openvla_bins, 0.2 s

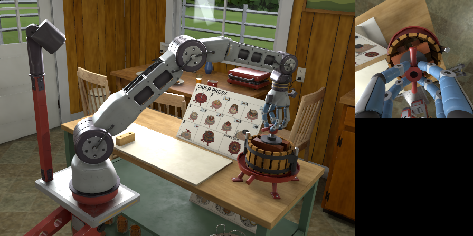R 377 30 1399, -5 93 37, 47 35 -81, 14, tips 20 -14 145, 18 16 146, -18 13 147, -18 -14 147. Base. Camera 759, 4 -93 -36

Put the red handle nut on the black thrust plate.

128 125 127 128 128 128 30 128 127 128 128 129 128 128 129 128 128 127 128 128 128 128
